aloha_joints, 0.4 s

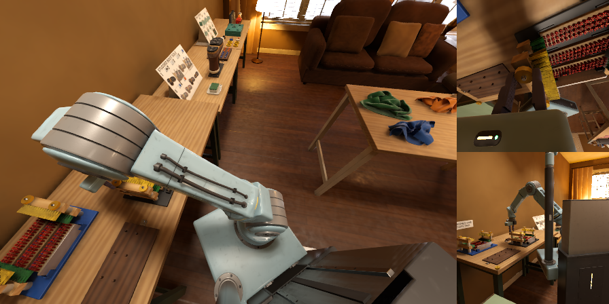R joints -61 37 -20 94 -1 61 156, 425 396 939, 0 0 -100, 67 -74 0, 27. Torso joints 486. Camera 4 150 1463, 52 -28 -81, -47 -88 0
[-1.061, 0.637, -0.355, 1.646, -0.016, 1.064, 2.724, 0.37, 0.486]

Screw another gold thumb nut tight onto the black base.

[-1.059, 0.639, -0.353, 1.642, -0.019, 1.066, 2.717, 0.55, 0.486]
